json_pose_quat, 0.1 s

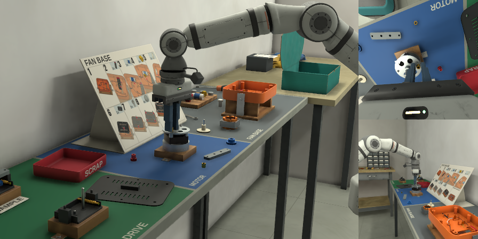R 553 476 90, 0 0 -100, -6 100 0, 15. Camera -414 1533 498, 64 -72 -26, -74 -67 2
{"arm": {"position": [0.553, 0.476, 0.090], "rotation": [0.000, 0.032, -0.999, -0.001], "gripper": 0.015}}

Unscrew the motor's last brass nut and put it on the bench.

{"arm": {"rotation": [0.000, -0.216, -0.976, -0.001]}}
